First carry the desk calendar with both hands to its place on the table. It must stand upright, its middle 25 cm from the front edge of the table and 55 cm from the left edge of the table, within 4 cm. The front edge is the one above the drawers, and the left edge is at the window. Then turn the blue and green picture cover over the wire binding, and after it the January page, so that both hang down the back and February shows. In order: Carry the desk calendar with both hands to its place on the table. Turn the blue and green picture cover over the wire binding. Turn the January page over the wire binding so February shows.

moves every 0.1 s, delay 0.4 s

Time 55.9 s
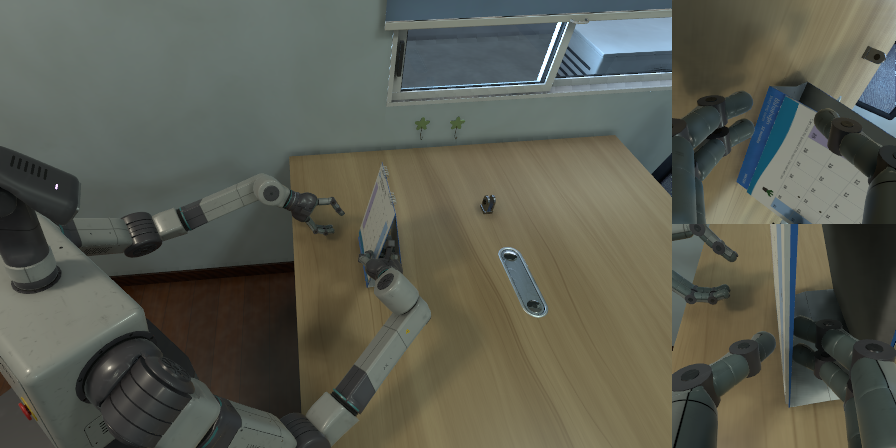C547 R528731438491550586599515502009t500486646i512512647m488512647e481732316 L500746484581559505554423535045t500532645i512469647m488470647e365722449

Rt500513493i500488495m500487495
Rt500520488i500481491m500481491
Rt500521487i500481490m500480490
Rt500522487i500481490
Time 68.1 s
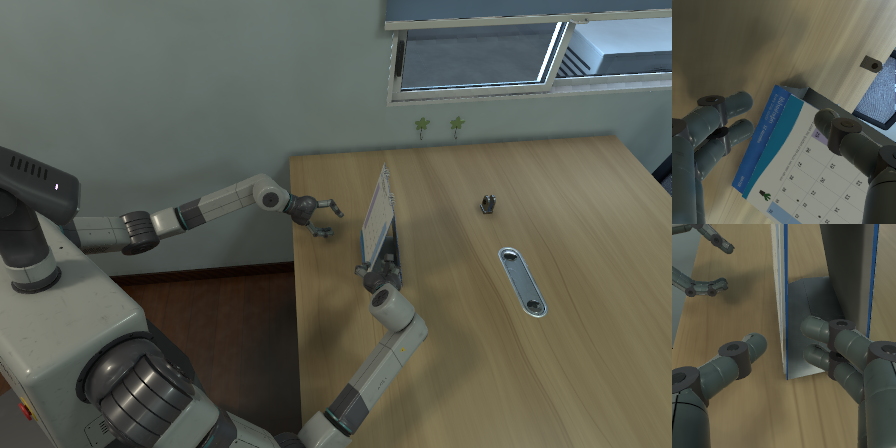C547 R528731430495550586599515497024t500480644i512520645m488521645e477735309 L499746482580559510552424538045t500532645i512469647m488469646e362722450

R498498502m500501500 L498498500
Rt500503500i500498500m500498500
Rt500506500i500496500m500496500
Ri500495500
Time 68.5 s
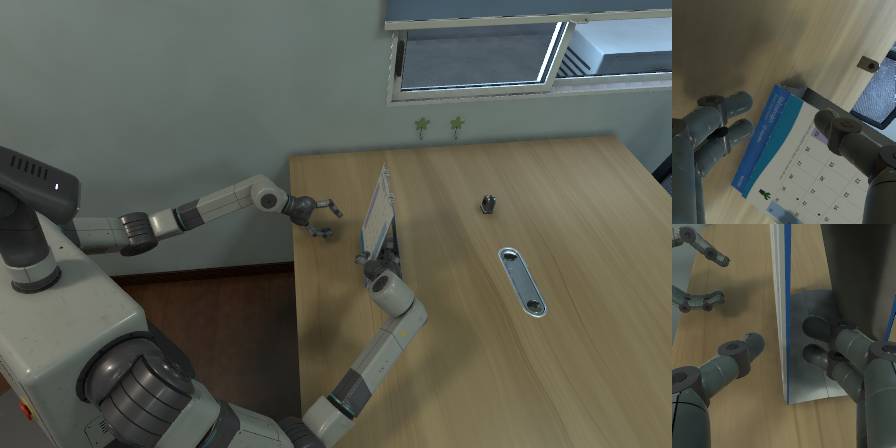C547 R528731438495550586599515497028t500476646i512522646m488522646e479734315 L499746482580559511551423538045t500532645i512469647m488469646e361723450

Rt500506500i500495500m500496500
Rt500506500i500495500m500496500
Rt500506500i500495500m500496500
Rt500506500i500495500m500496500
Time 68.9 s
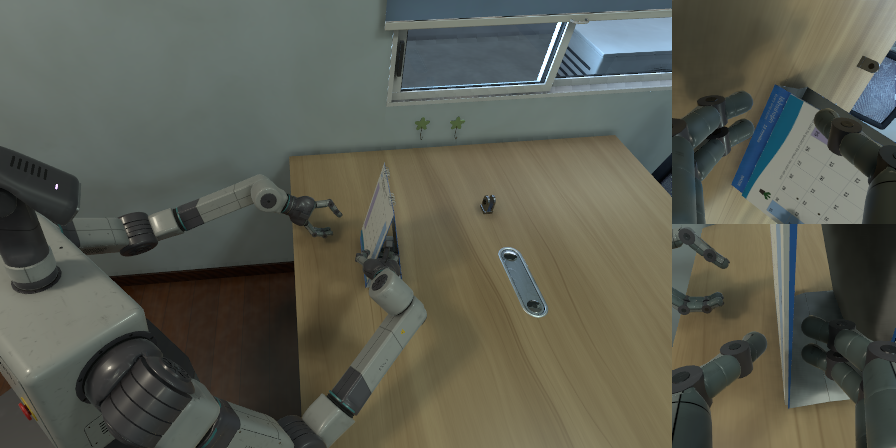C547 R528731438495550586599515497023t500480646i512520646m488520646e479734315 L499746482580559510551423538045t500532645i512469647m488469646e361723450

Rt500506500i500495500m500496500
Rt500506500i500495500m500496500
Rt500506500i500495500m500495500
Rt500500499i500495500m500495500
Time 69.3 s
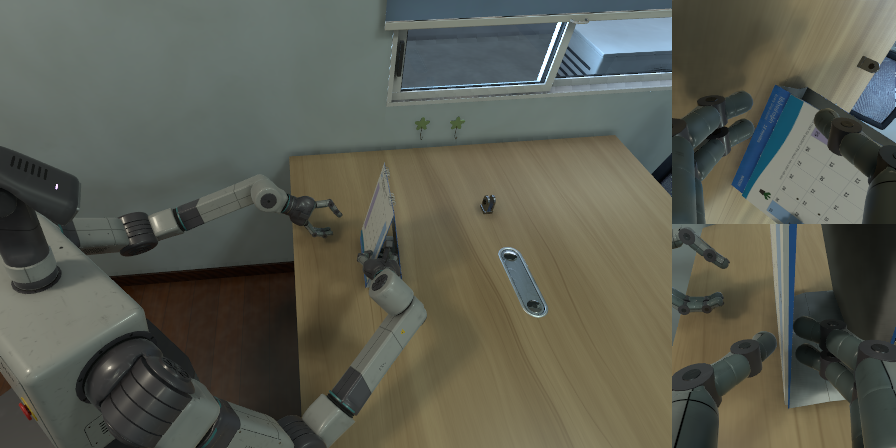C547 R528731438495550586599515497011t500487646i512514646m488516646e479734315 L499746482580559510551423538045t500532645i512469647m488469646e361723450

Rt500499499i500499500m500495500
R499499500t500506498i500497499m500498499
Rt500516494i500491496m500493497
Rt500523489i500485493m500487494
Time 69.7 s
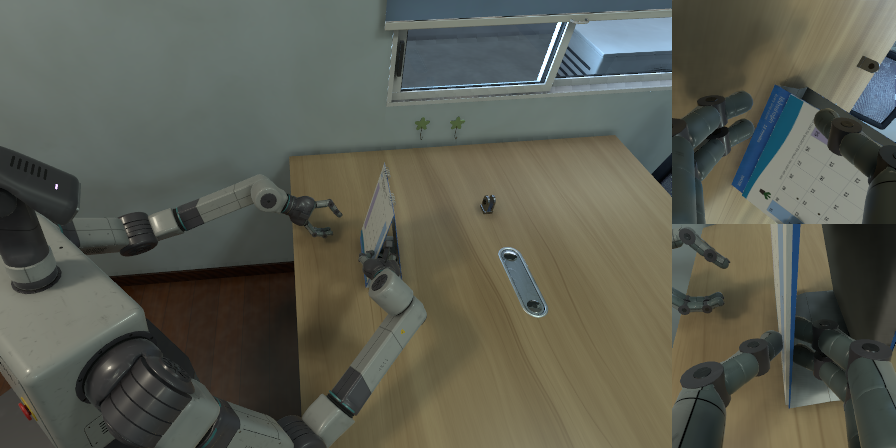C547 R528731438495550586599515497002t500492646i512510647m488511647e479734315 L499746482580559510551423538045t500532645i512469647m488469646e361723450

Rt500524486i500482491m500484492
Ri500481490m500483491
hold
Ri500481491m500483492
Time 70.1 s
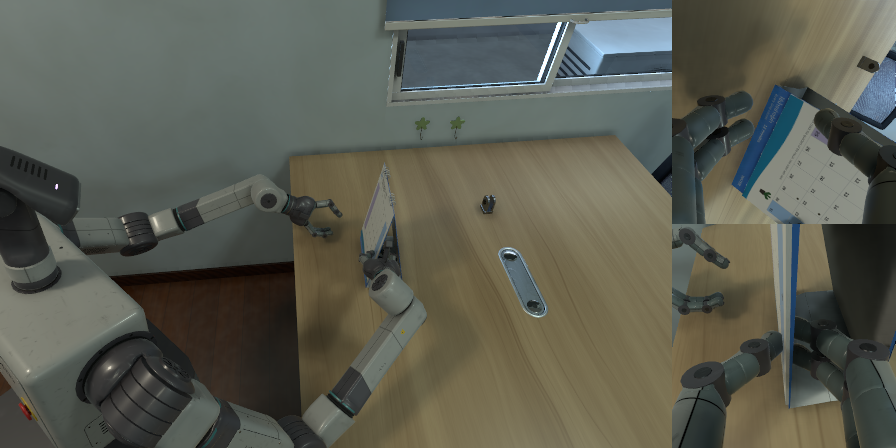C547 R528731438495550586599515497000t500493646i512509647m488510647e479734315 L499746482580559510551423538045t500532645i512469647m488469646e361723450

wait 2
R499499499500497500500
R499499498500493500500
R500498498500491500500
R500498497500489500500
R499498497500487500500
R499498497500487500500
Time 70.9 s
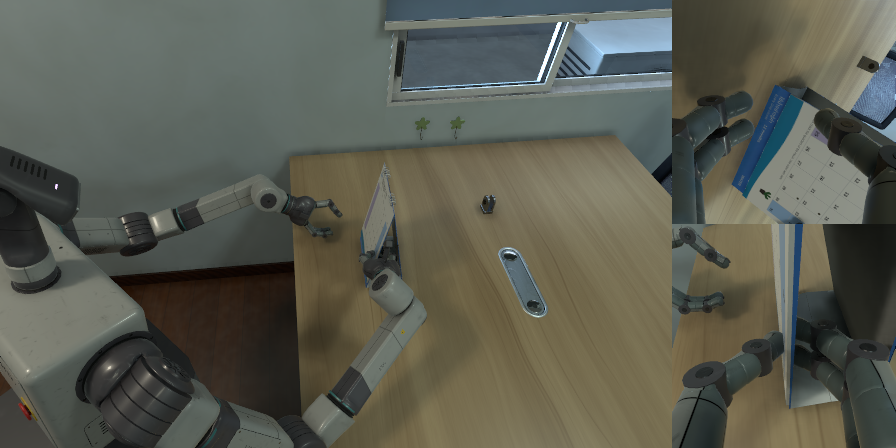C547 R528731438494550586599515499000t500494645i512509647m488509646e479734316 L499746482580559510551423538045t500532645i512469647m488469646e361723450

R499498498500489499500
R499498498500492499500
R498498499500494500500
R498498499500496500500
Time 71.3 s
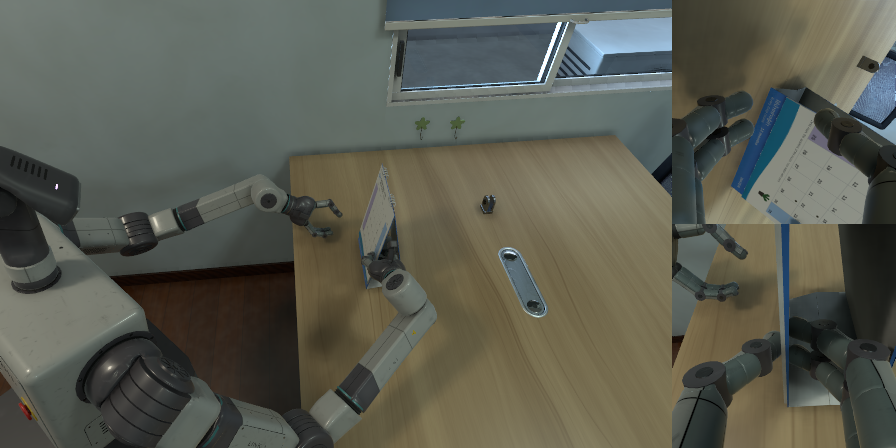C547 R528731437480550584598515514000t500494645i512509647m488508646e483731318 L499746482580559510551423538045t500532645i512469647m488469646e361723450

hold
R499498499
hold
hold
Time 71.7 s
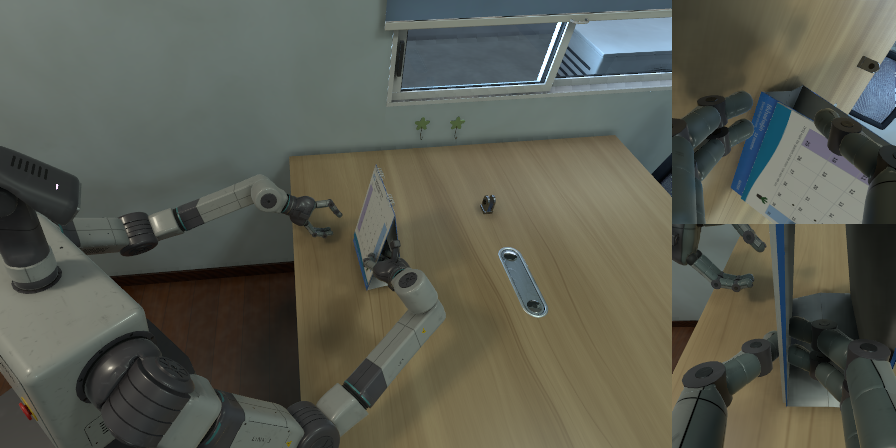C547 R528731437470549581595515527000t500494645i512509647m488508646e485728321 L499746482580559510551423538045t500532645i512469647m488469646e361723450

Rt500512495i500490496m500492497
Rt500501500i500499500m500499500
Rt500499500i500501500m500501500
Rt500499499i500502500m500502500
Rt500499499i500502500
Rt500498499i500502499m500503499
Rt500490500i500508500m500508500
Rt500485499i500512499m500514500
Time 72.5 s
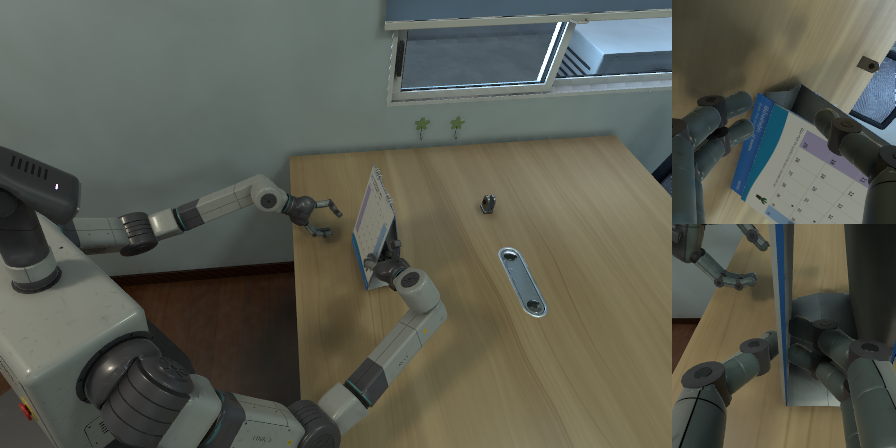C547 R528731436469550581595515528003t500491646i512511647m488510647e486728321 L499746482580559510551423538045t500532645i512469647m488469646e361723450

Rt500488500i500509500m500511501
Ri500506500m500506500
Ri500503500
Ri500503500
R500498496
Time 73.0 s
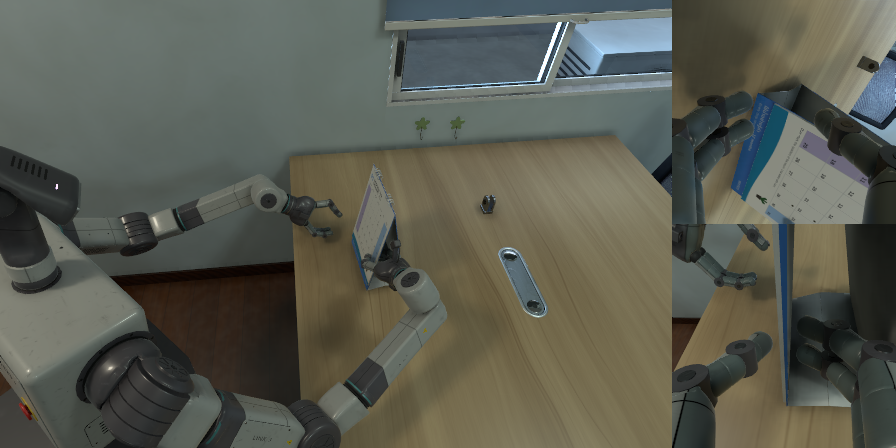C547 R528731436468550581595515528022t500480645i512519646m488519646e486728321 L499746482580559510551423538045t500532645i512469647m488469646e361723450

R502498489
R503499479t500499500m500501500e498503491
R503501470500501500500i500499500
R497505470501505501500t500496500i500502500m500504500
R487512478503510503500
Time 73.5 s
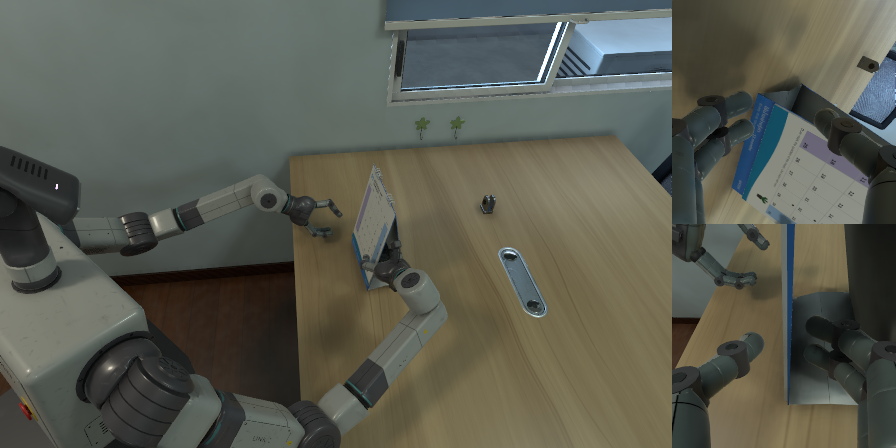C547 R528731435469550581595515528030t500476646i512524646m488523646e486728321 L499746482580559510551423538045t500532645i512469647m488469646e361723450

R478517487505514504500t500495500i500505500m500505500
R475518492505516504500t500496500i500505500m500504500
R477515495504515503500t500495500i500505500m500505500e461520484
R480513496504512503500t500496500i500504500
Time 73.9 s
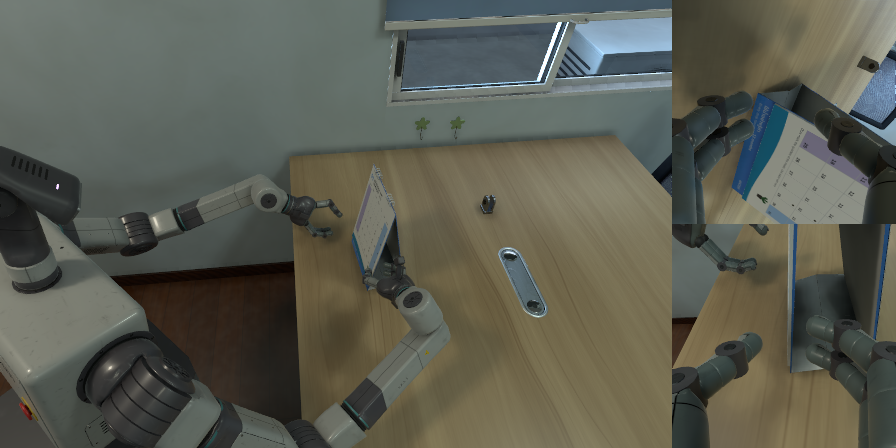C547 R529733424472549583596515523034t500474646i512525646m488525646e483731312 L499746482580559510551423538045t500532645i512469647m488469646e361723450

R485510497503509503500t500496500i500503500m500504500
R489507498502507502500t500498500
R492503499
R495501499500501500500
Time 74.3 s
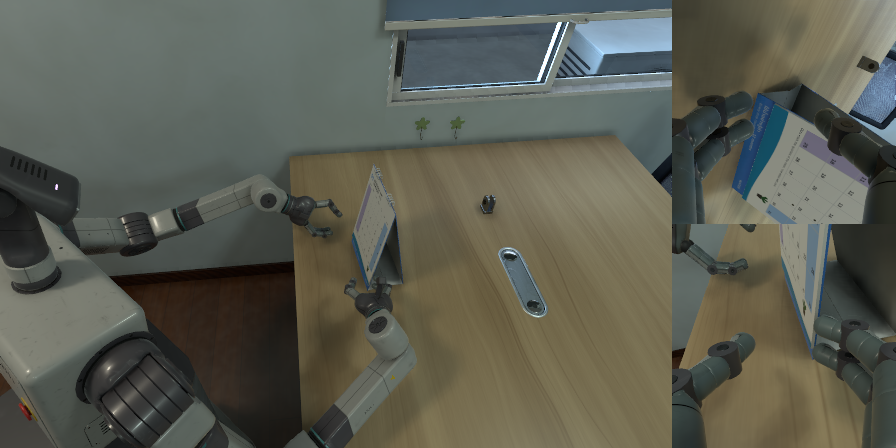C547 R519741421489542590598520503044t500469646i512530647m488530646e467740301 L499746482580559510551423538045t500532645i512469647m488469646e361723450

hold
hold
L508502499500501499500
L517505499500502499500
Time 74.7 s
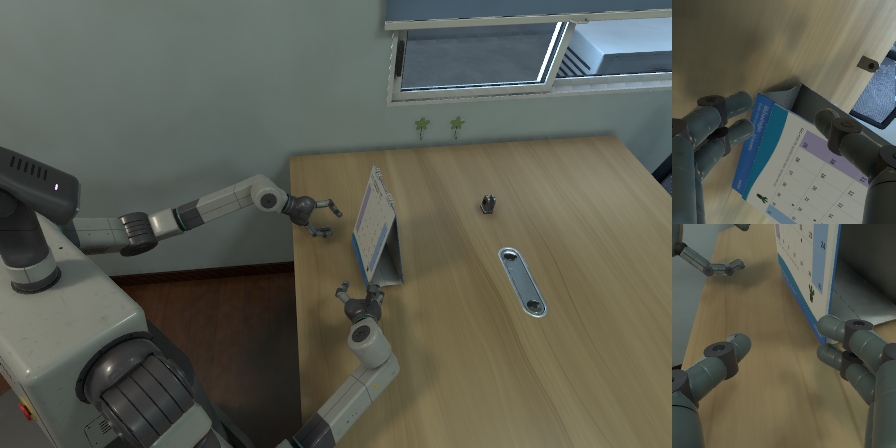C547 R516744420496539592597522495049t500466646i512532647m488533646e458744298 L499746482580559510551423538045t500532645i512469647m488469646e361723450

L520506498500503499500
L520505498501503499500
L519506499501502499500
R499498500 L518505499500502499500
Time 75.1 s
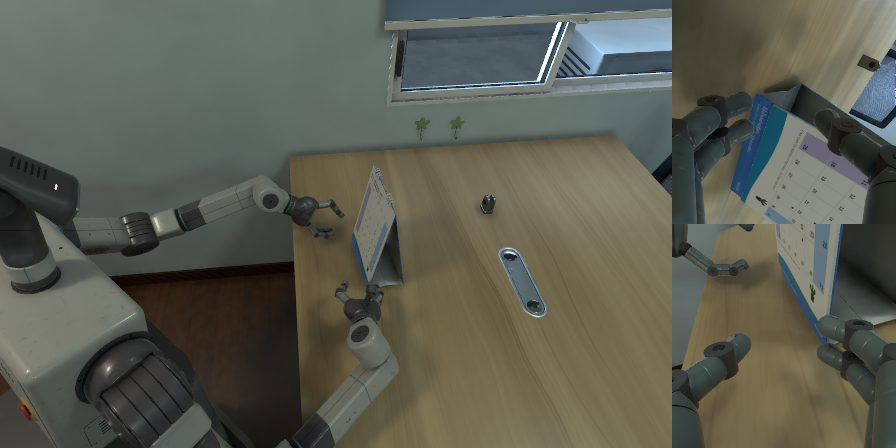C547 R516744420496539592597522495049t500466646i512532647m488533646e458744297 L503747482581558509551423538045t500532645i512469647m488469646e365721449

L513503499
L508499500
L503499501
L501498500
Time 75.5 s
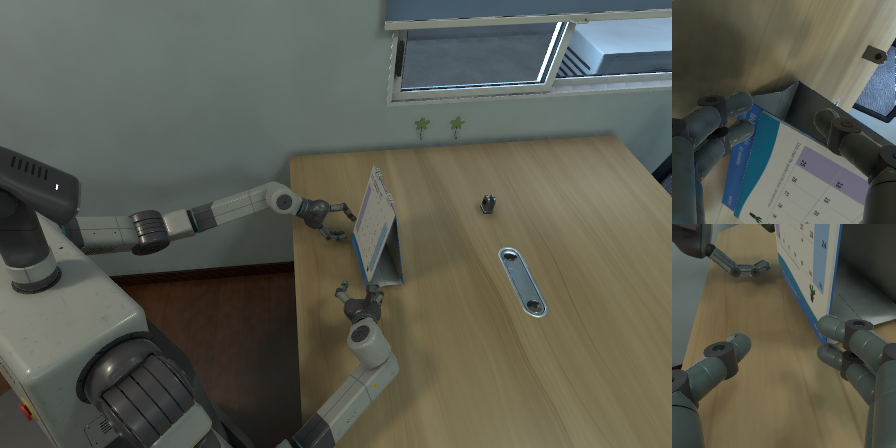C547 R516744420496539592597522495049t500466646i512532647m488533646e458744298 L511750481582557507552422535045t500532645i512469647m488469646e372718447

L500499500
L500498500
hold
hold
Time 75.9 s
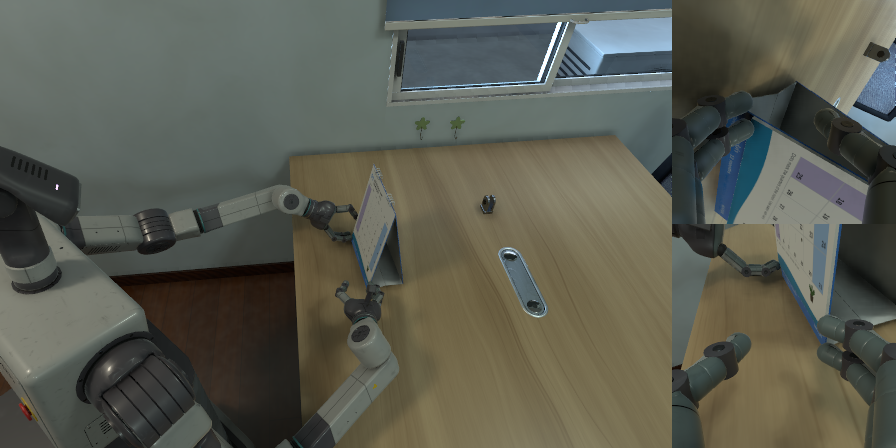C547 R516744420496539592597522495049t500466646i512532647m488533646e458744298 L514751481582557506552422535045t500532645i512469647m488469646e377715446

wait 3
L499498500m500500501
L499497500
hold
L499497499
Lm500501500
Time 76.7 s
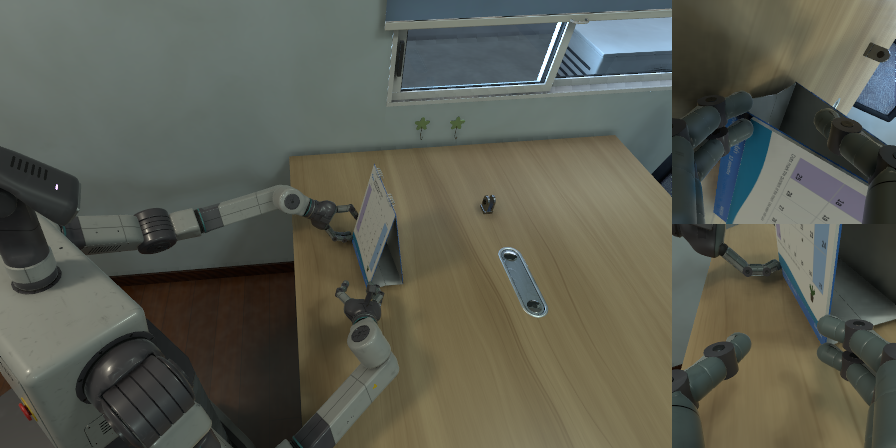C547 R516744420496539592597522495049t500466646i512532647m488533646e458744298 L515751482582557506552422535045t500532645i512469647m488469646e378715446

L499497500
L499497500
Lm500502499
L499497499
hold
